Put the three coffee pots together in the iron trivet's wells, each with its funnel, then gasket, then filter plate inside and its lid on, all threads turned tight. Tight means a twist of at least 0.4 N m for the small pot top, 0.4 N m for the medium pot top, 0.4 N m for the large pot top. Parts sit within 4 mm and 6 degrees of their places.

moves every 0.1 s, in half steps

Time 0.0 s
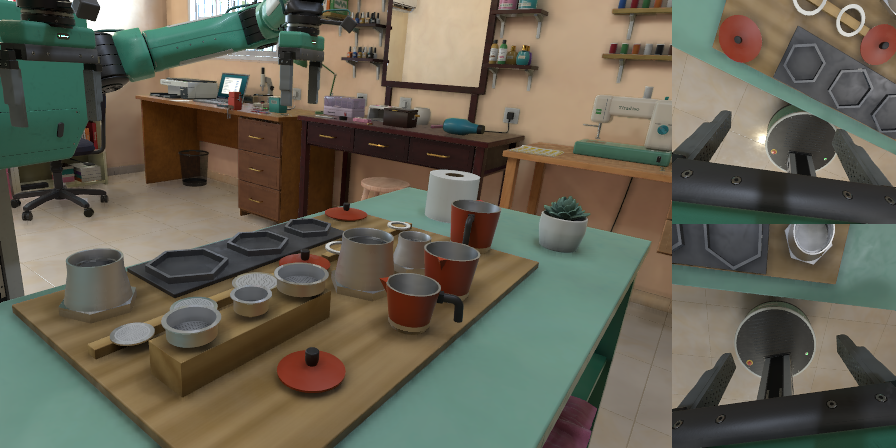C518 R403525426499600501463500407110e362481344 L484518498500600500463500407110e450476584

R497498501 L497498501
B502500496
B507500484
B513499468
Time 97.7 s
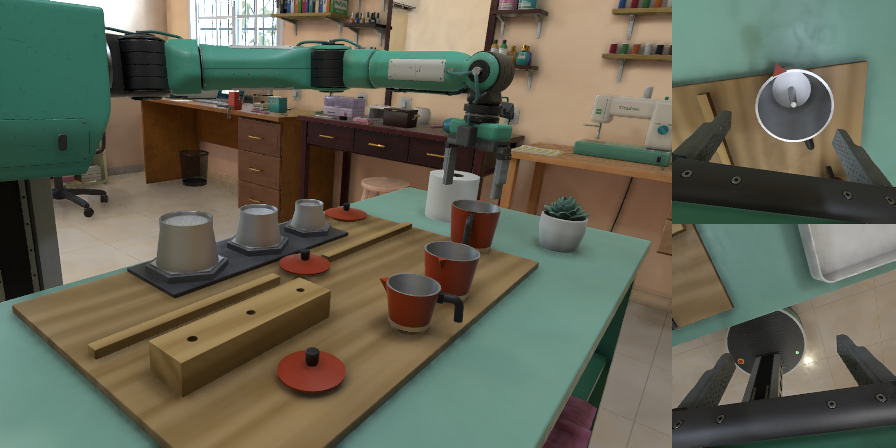C518 R372521376500600500426500432110e295484327 L571552477499600499556500417110e498499536

L519510499
L504502500
hold
hold
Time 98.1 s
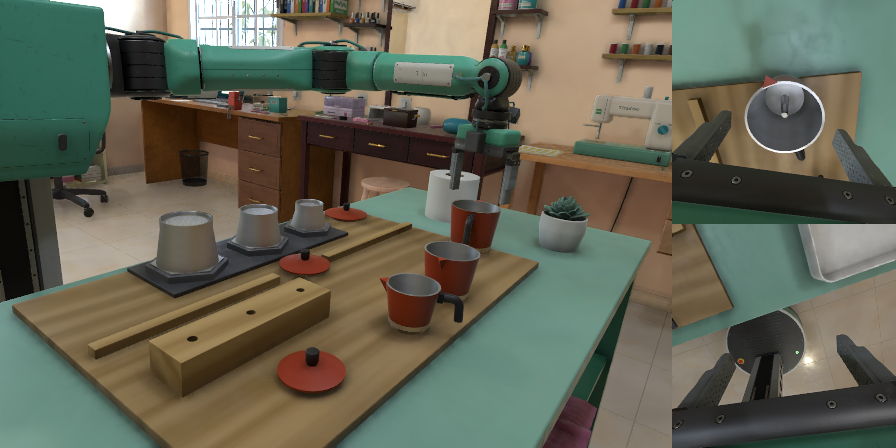C518 R372521376500600500426500432110e295483327 L574554477499600500558500418110e499499533

hold
L497512498
L497528498
L497540498
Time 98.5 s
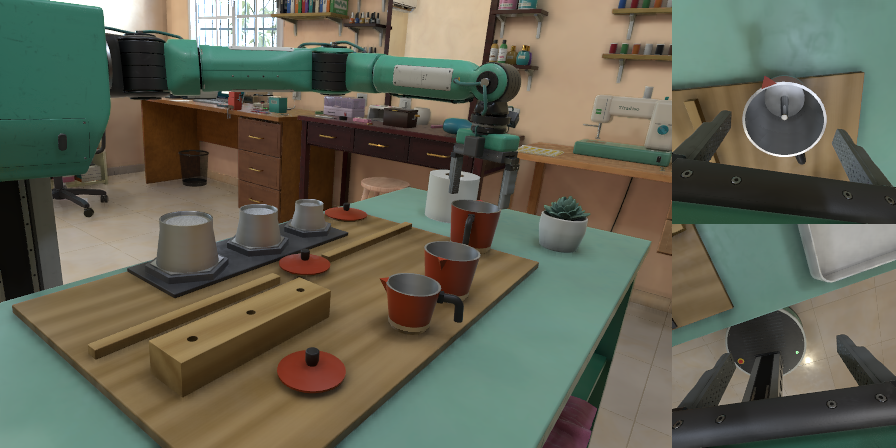C518 R372521376500600500426500432110e295484327 L574557476499600500558500418110e499500533

L497540498
L497528501
L497510501
hold
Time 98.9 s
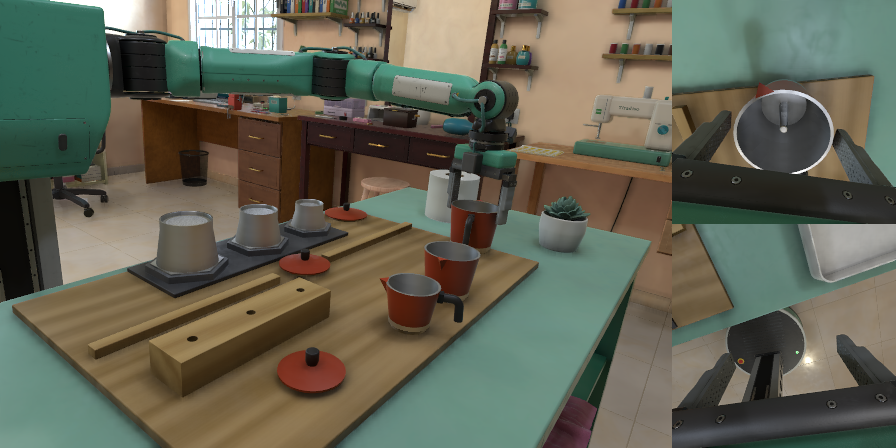C518 R372521376500600500426500432110e295484327 L574564476499600500558500418110e499503533

hold
L497496501501500498473
hold
hold
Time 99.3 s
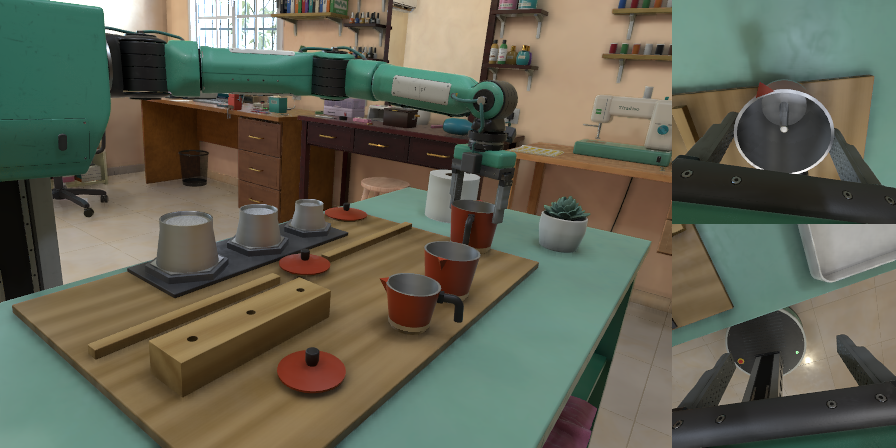C518 R372521376500600500426500432110e295484327 L574564476500600500558500418094e499503533

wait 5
L496496500
hold
hold
L497486501
L494476499500498500500
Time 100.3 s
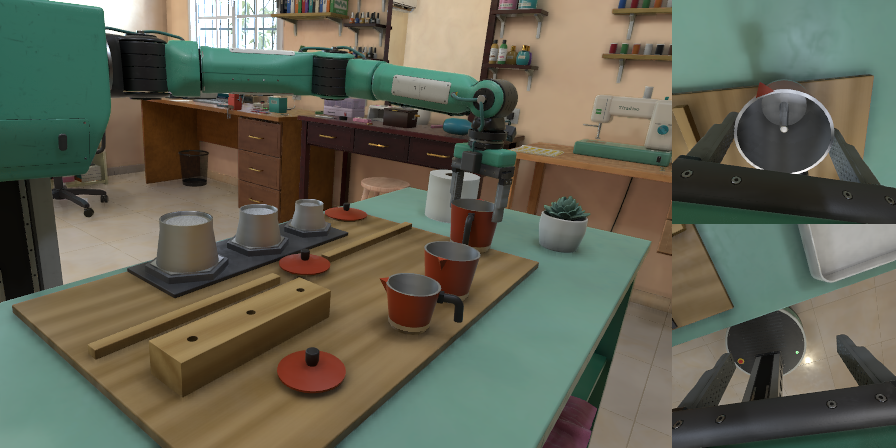C518 R372521376500600500426500432110e295484327 L574563476500600500558500418093e499502533

L482466495500486500500
L464462486498470499500
L438462476498450499500
L412468469500436500500
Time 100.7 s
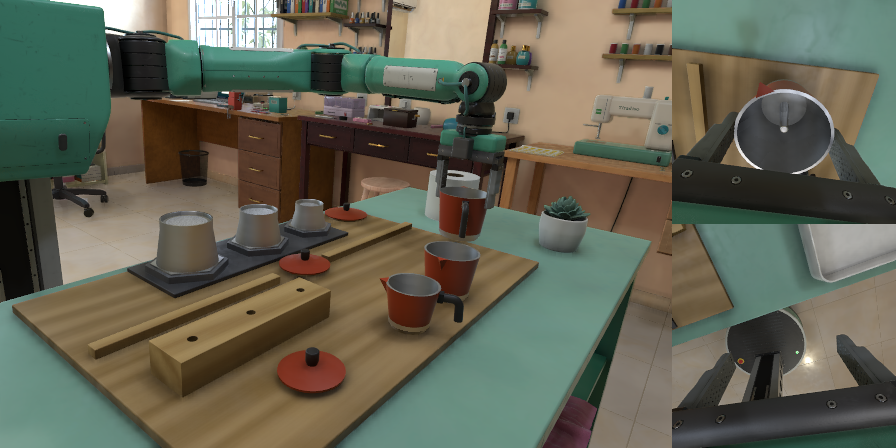C518 R372521376500600500426500432110e295484327 L564556473501600500578500437093e498501538

L400472462499430502500e489490531
L396476460499428502500e491490525
L396478460499428502500e492492518
L396478460499430502500
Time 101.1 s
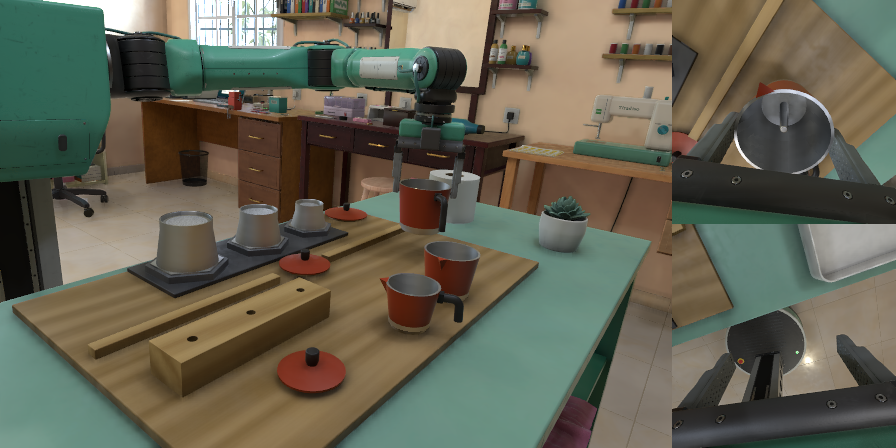C518 R372521376500600500426500432110e295484327 L543552465500600500599500485093e495499545

L395476461499428502500
L394476460500428500500
L395478459502428501500
L395478459499428502500
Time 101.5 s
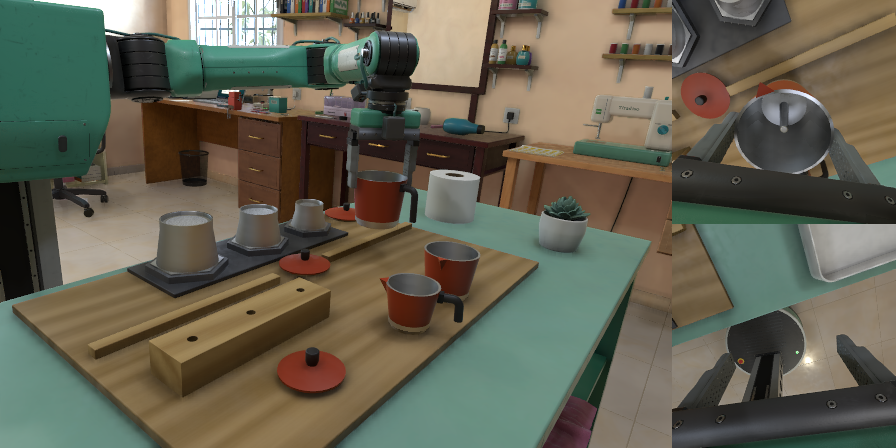C518 R372521376500600500426500432110e295484327 L521547456500600500593500537093e494498546

L395478459499428502500
L395478459499428502500e509486475
L395478459499430502500e511480469
L395478459500430500500e512476463
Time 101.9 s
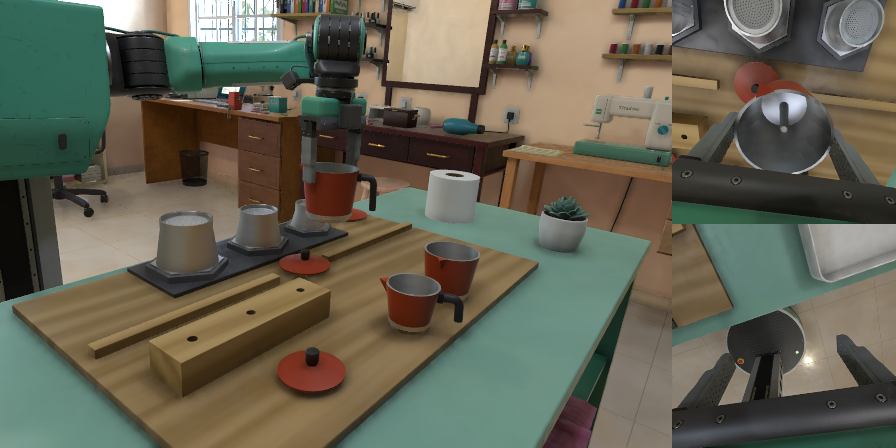C518 R372521376500600500426500432110e295483327 L499543448500600499562500579093e496495542

L396478460502428501500
L396478460501428503500
L396478460499428502500
L395478461500428500500
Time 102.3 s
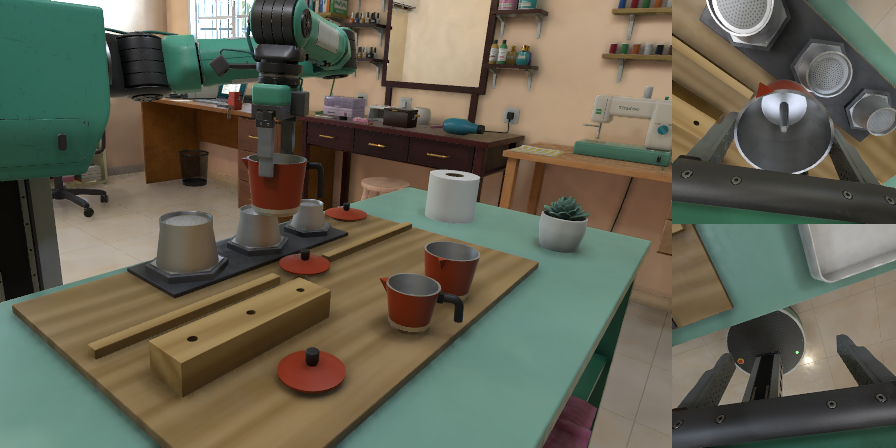C518 R372521376500600500426500432110e295484327 L477539440500600500513500599093e498491532

L395476461500428500500
L396478460500428500500e507462419
L398480461499428502500e502460416
L403486464501430503500e497460416
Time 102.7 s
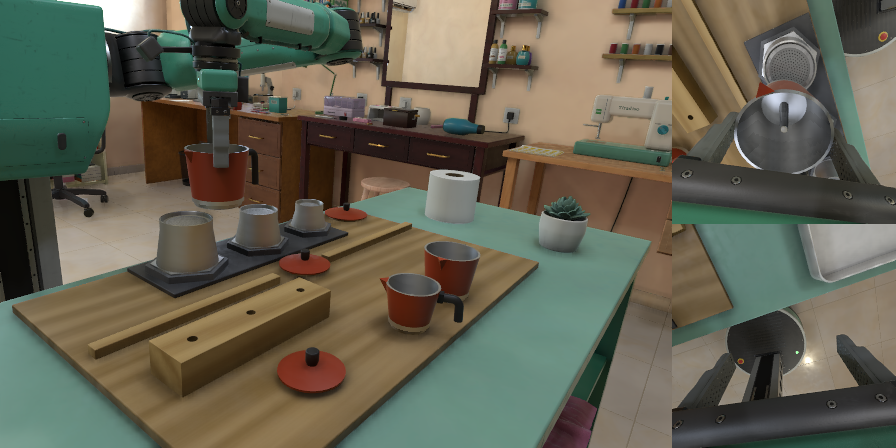C518 R371521376500600500426500432110e295483327 L456535431500600500462500592093e500484516

L426498472501442503500
L451510481500458500500
L477510492500478500500
hold
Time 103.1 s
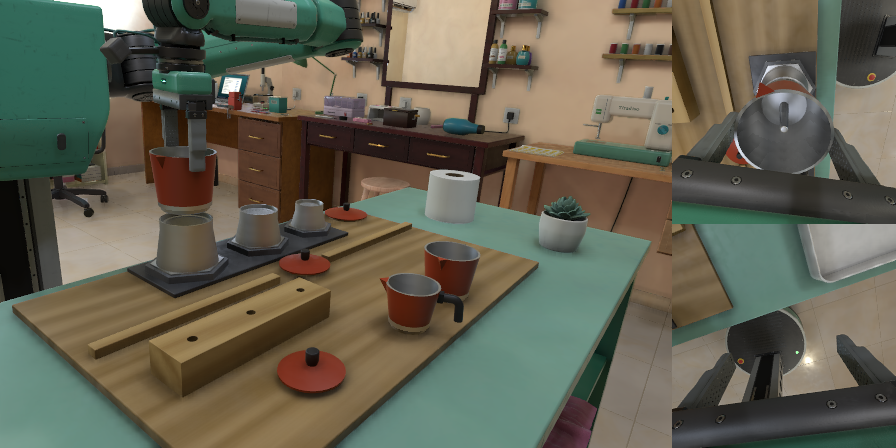C518 R371521375500600500426500432110e295483327 L447537428500600500440500580093e499480505

L499498502
hold
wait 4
L501500503
hold
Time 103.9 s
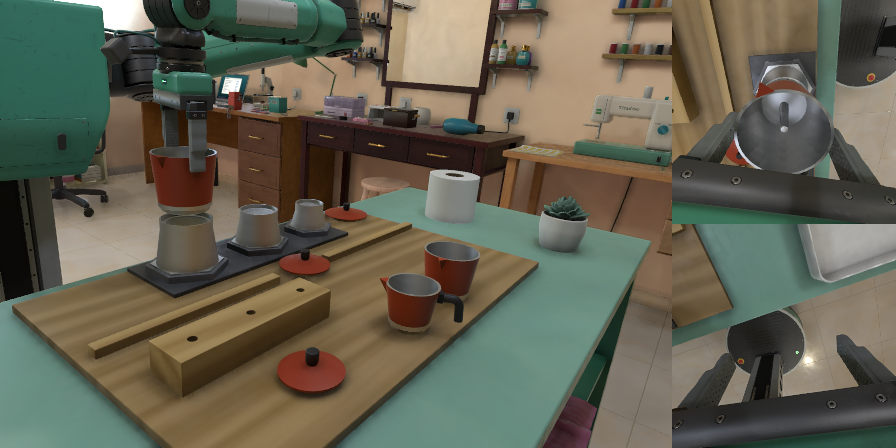C518 R371521375500600500426500432110e295483327 L447537428500600500440500580093e499480505

hold
hold
L498506503
L497514505
L497518505
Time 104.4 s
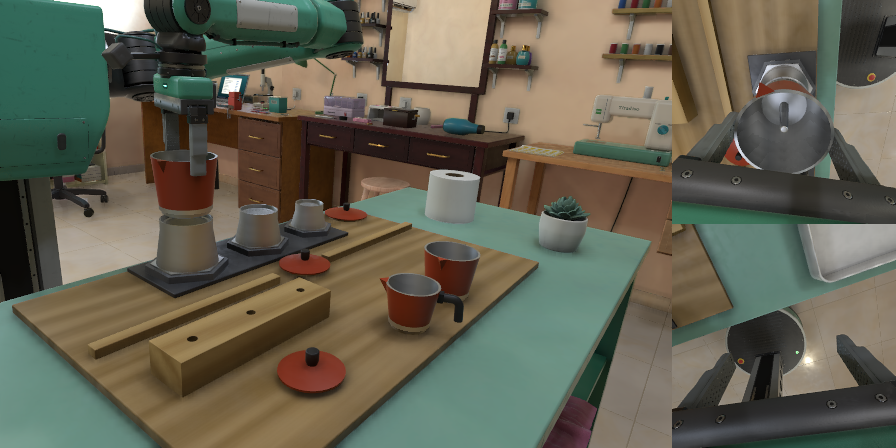C518 R371521375500600500426500432110e295483327 L447539428500600500440500580093e499481505

L498516503
L497510501
L497504501
L499500502
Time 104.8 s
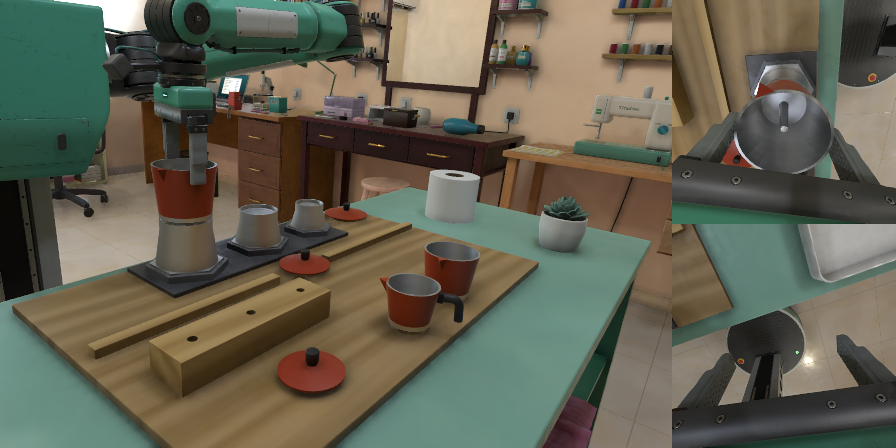C518 R371521376500600500426500432110e295483327 L447542428500600501440500580093e500482505

hold
hold
L499500502497542501500
L499500502497586501500
